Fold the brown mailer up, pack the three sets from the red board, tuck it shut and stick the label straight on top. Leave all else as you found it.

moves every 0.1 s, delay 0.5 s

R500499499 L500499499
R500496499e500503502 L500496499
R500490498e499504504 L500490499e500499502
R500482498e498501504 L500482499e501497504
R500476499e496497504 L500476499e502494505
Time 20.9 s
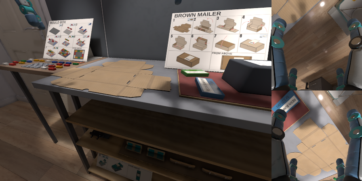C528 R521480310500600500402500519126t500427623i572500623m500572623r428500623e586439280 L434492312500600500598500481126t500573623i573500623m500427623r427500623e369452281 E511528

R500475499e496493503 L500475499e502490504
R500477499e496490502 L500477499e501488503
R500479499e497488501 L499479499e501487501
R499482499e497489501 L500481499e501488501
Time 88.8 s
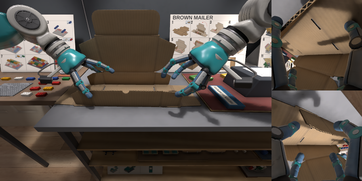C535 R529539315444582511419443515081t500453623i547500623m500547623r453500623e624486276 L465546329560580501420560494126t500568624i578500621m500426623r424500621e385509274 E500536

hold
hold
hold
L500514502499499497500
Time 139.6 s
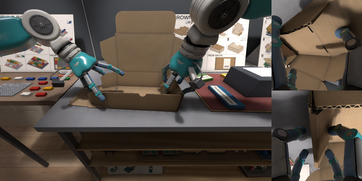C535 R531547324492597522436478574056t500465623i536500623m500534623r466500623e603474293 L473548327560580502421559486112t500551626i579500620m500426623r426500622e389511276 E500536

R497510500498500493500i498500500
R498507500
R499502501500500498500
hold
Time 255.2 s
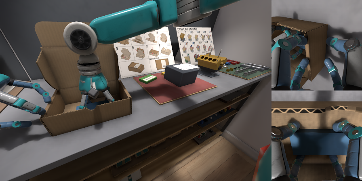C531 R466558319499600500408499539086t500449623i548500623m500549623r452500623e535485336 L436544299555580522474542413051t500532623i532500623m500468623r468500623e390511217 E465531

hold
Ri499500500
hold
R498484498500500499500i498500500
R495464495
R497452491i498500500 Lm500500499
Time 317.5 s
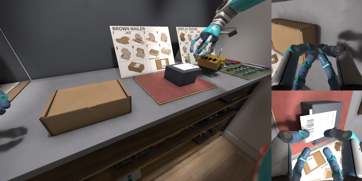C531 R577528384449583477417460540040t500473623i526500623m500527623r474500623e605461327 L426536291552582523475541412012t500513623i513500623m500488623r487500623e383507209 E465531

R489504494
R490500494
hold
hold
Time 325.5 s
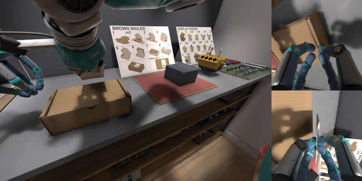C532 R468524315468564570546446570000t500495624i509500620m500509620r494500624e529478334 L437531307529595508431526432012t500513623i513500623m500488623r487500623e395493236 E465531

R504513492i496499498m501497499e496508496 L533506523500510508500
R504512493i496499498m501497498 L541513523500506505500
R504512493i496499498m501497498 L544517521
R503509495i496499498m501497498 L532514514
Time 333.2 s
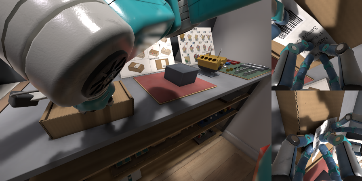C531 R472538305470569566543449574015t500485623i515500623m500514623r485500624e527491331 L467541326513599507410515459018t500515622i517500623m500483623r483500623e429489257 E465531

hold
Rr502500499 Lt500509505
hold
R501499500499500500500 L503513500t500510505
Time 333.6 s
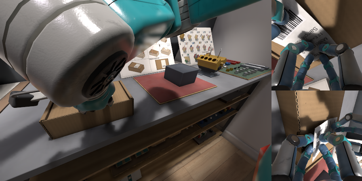C531 R472538305470569566543449574015t500485623i515500623m500514623r485500623e527491331 L467541326512599507410514459018t500514622i517500623m500483623r483500623e429488257 E465531

R502499499
R502499499498500500500 Lt500511505r499500501
R503499498498500499500
R503499498498500499500 Lt500512506
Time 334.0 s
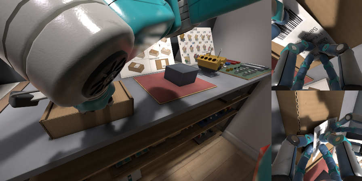C531 R472538305470569566543449574015t500485623i515500623m500514623r485500623e527491331 L467541326512599507410514459018t500515622i517500623m500483623r483500623e429488257 E465531

R503499497498500499500
R503499497498500500500r499500500 Lt500513506
R502499499498500500500
Lt500514505r499500500
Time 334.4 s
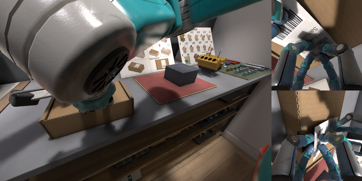C531 R473538305470570564543450575015t500485623i515500623m500514623r487500623e527491332 L467541326512599507410514459018t500515622i517500623m500483623r484500623e430488257 E465531

R501500501
Lt500515506
Lr499500500
hold
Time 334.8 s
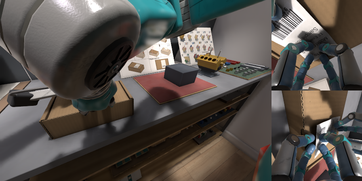C531 R474538303470572563543452576015t500485623i515500623m500514623r487500623e528492332 L467541326512599507410514459018t500515622i517500623m500483623r483500623e429488257 E465531

Lr501500500
R499500502 Lr501500500
R499500503
hold
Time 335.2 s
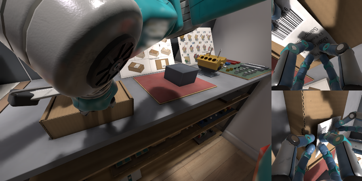C531 R474538303471573562543452576015t500485623i515500623m500514623r487500623e528492332 L467541326512599507410514459019t500515622i517500623m500483623r483500623e430488257 E465531

hold
hold
R502499498498499499500
R504498495496499498500e501497502
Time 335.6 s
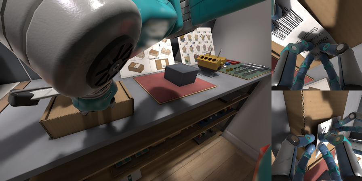C531 R474538303471573562543452576015t500485623i515500623m500514623r487500623e528492332 L467541326512599507410514459019t500516622i517500623m500483623r483500623e430488257 E465531

R505497495495498498500
R505497496495497498500
R510496502495493497500
R515493508494488495500
R518492511494486495500
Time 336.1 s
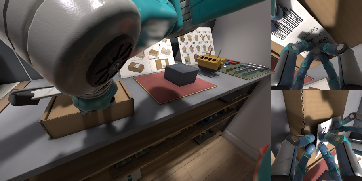C531 R475538303471574561542453578015t500485623i515500623m500514623r487500623e528491332 L467541326512599507410514459019t500516622i517500623m500483623r483500623e430488257 E465531

R518492512494485496500
R518492513494485496500
R518491514494485495500t500496500i504500500m500504500r495500501e543475509 Lt500515505
R520491517494485494500t500488500i512500500m500512500r487500501e547472506
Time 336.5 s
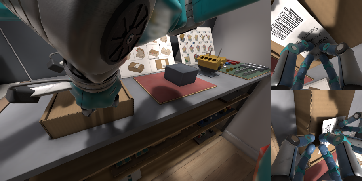C531 R478537302470579553533457584015t500485623i515500623m500514623r487500623e535488336 L467541326512599507410514459019t500515622i517500623m500483623r483500623e430488257 E465531

R522489522494486494500t500481500i520500500m500520500r479500500e553472502
R526487528494487493500t500476500i525500500m500525500r475500500e558469497
R529485534494487492500t500479500i522500500m500522500r478500500 Lt500514506e501508498
R530485536494486492500t500487499
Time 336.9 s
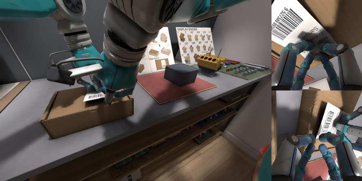C531 R486533306465585539511463592015t500485623i515500623m500514623r486500623e553479341 L467541326512599507410514459019t500516622i517500623m500483623r483500623e430488257 E465531

R530486536495486492500
R530484537495486492500 Lt500514506
R528486533495487493500
R517491521497492496500m500501500
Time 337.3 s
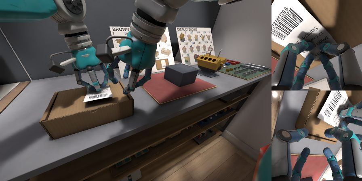C531 R496530316467591524488470595060t500462624i536500624m500536624r464500624e577467340 L467542326512599507410514459020t500516622i517500623m500483623r483500623e430489257 E465531

R506497508499497498500 Lt500513506
R501500502
hold
hold
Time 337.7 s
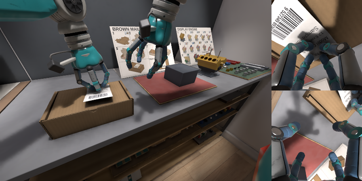C531 R509523330474596511466480592078t500453623i546500623m500545623r454500624e595457333 L467541326512599507410514459019t500516622i517500623m500483623r483500623e430488257 E465531

hold
R500501501
hold
R500501502
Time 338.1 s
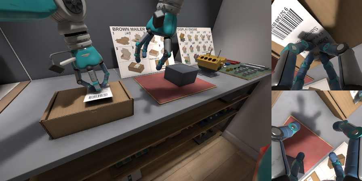C531 R512521334476597509461482590079t500453623i546500623m500546623r454500624e596456332 L467541326512599507410514459019t500515622i517500623m500483623r483500623e430488257 E465531

hold
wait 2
L501504499499500497500t500502502i496500499m500503499r504500499
L501495497498501497500t500491496i484500492m500515492r516500492
L503493491497501501500t500481489i473500482m500527483r527500482
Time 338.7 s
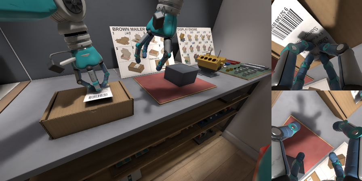C531 R512522334476597509461482590079t500453623i546500623m500546623r454500624e596457332 L467541326512599507410514459019t500515622i517500623m500483623r483500623e430488257 E465531

L506492484497500506500t500478486i472500479m500528480r528500479
L508495481496500508500t500488492i483500488m500518488r517500488
L506499483496500508500t500507504i509500505m500492505r492500505
L504504489498500505500t500505503i506500504m500495503r494500504
L503508494499500502500r496500502
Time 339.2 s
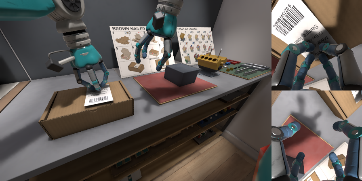C532 R512522334477597508461483590079t500453623i546500623m500546623r454500624e596456331 L468540325514599505410515459006t500511621i508500619m500491619r493500619e429488256 E465531

L502511497r498500501
L501511499t500495497i493500496m500508496r508500496
L500507500t500490494i485500491m500515491r515500491
L501506500500500500500m500515491r515500491
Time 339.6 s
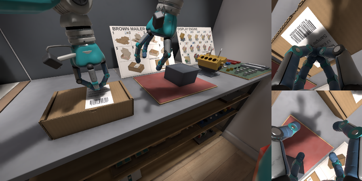C532 R512522334477597509461482590079t500453623i546500623m500546623r454500624e596456332 L470539318503600500409503459006t500510621i508500619m500491620r493500620e429488257 E465531

Lt500493497i488500493
Li488500493m500513493
L500499500500500500500t500493497m500513492r513500492
Li488500492
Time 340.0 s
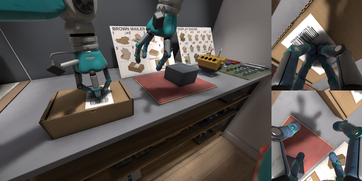C531 R512522334477597509461482590079t500453623i546500623m500546623r454500624e596457332 L470542317502600500409501459003t500508619i508500619m500492620r493500620e430490257 E465531

Li487500492
Lt500492496m500514492
L500499499
hold
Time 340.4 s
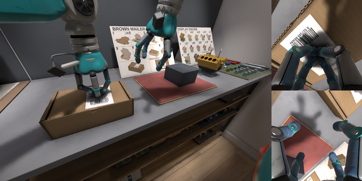C531 R512522334477597509461482590079t500453623i546500623m500546623r454500624e596457332 L470542317501600500409501459000t500507619i506500619m500493619r494500619e430489257 E465531

Lm500514491r514500491
hold
Lr513500491
Lt500498497i493500494m500508494r507500494
Lt500516503i513500502m500487502r487500502
Lt500535504i534500504m500466504r466500504
Lt500537504i539500504m500462504r461500504
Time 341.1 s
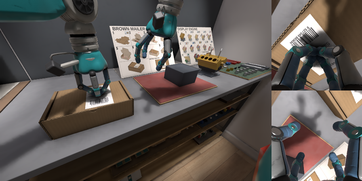C531 R512522334477597509461482590079t500453623i546500623m500546623r454500624e596457332 L470542317501600499409501459000t500507620i506500619m500493620r494500619e429489257 E465531

Lt500534501i530500502m500465501r465500502
L499502500t500524499m500474499r471500500
Lt500506500m500484498r475500500
Lt500497500m500499499r478500499
Lt500493501i500500499m500506501
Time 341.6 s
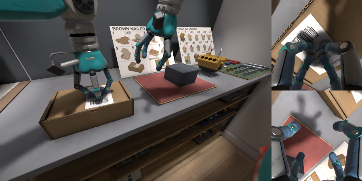C531 R512522334476597509461482590079t500453623i546500623m500546623r454500624e596457332 L470541317501600500409501459050t500533623i532500623m500469623r473500622e429489257 E465531

Li499500500m500507501
Lr493500500
Lr497500501
Lr499500502
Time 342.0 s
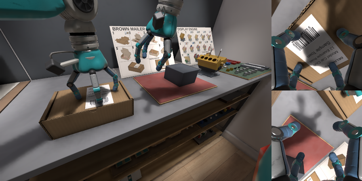C531 R512522334476597509461482590079t500453623i546500623m500546623r454500624e596457332 L470541317501600500409501459091t500551623i547500623m500446622r451500622e429489257 E465531

L500505500r501500502
L500511500r503500502
L501513499r504500502
Lr505500503
Lt500497500i495500500m500505500r508500502
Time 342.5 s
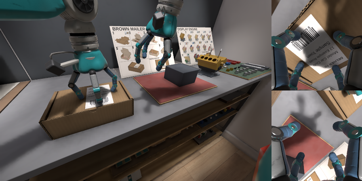C531 R512522334476597509461482590079t500453623i546500623m500546623r454500624e596457332 L470541317501600501409501459081t500547623i546500623m500453623r444500621e429489257 E465531

Lt500493499i489500499m500511499r514500501
Lt500489498i485500498m500516498r519500500
L499500499t500491499i486500499m500512499
L496480497t500495500i492500500m500506500r515500501
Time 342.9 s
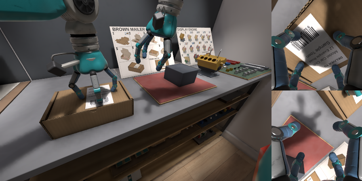C531 R512522334476597509461482590079t500453623i546500623m500546623r454500624e596457332 L470542318500600502409501459081t500547623i546500623m500453623r445500622e429489257 E465531

L485469491t500508502i511500502m500491501r503500502
L472470483t500510501r495500501
L471483483499500499500
R500499499 L484493491t500503500r497500500
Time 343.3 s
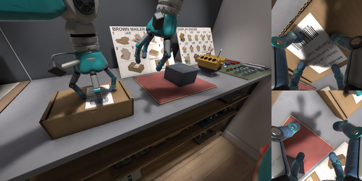C531 R512522334477597509461482590079t500453623i546500623m500546623r454500624e596457332 L470541318500600502409501459062t500538622i535500622m500462622r452500622e429489257 E465531

hold
hold
L485490490501500501500
L468482481501500502500
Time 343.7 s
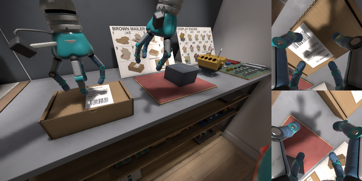C531 R512522334477597509461482590079t500453623i546500623m500546623r454500624e596457332 L461531313502600500409501459077t500546623i544500624m500455623r455500623e418486254 E465531

L458481476e459486480
L459484476e460485477
L459485477e463489474
L458486477e466484474
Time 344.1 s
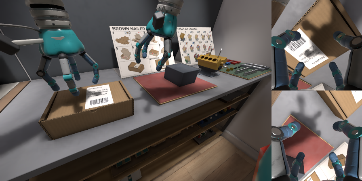C532 R512522334476597509461482590079t500453623i546500623m500546623r454500624e596457332 L459531311502600499409501459080t500547623i546500624m500454623r454500623e417486253 E465531

L458486476e468483472
L461486478
L476491486
hold
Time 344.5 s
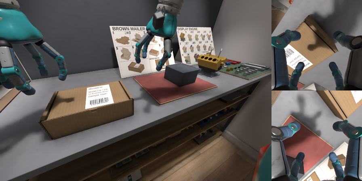C532 R512522334476597509461483590079t500453623i546500623m500546623r454500624e596457332 L442523302500600501409500459080t500547623i546500624m500454623r454500623e401482245 E465531

hold
L501499500
hold
hold
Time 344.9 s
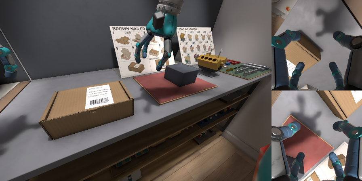C531 R512522334477597509461482590079t500453623i546500623m500546623r454500624e596457332 L424518293500600501409501459080t500547623i546500624m500454623r454500623e386476231 E465531

hold
hold
hold
hold
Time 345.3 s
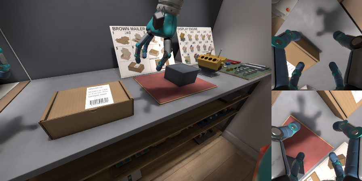C531 R512522334477597509461483590079t500453623i546500623m500546623r454500624e596457332 L424518292500600500409500459080t500547623i546500624m500454623r454500623e386476231 E465531

hold
hold
hold
hold
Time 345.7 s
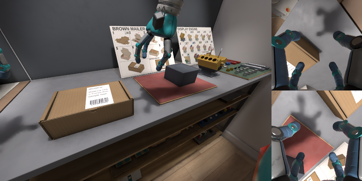C531 R512522334477597509461483590079t500453623i546500623m500546623r454500624e596457332 L424518293500600500409500459080t500547623i546500624m500454623r454500623e386476231 E465531

hold
hold
hold
hold
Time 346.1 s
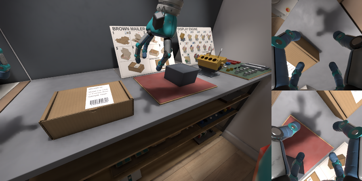C532 R512522334477597509461483590079t500453623i546500623m500546623r454500624e596457332 L424518293500600500409500459080t500547623i546500624m500454623r454500623e386476231 E465531

done
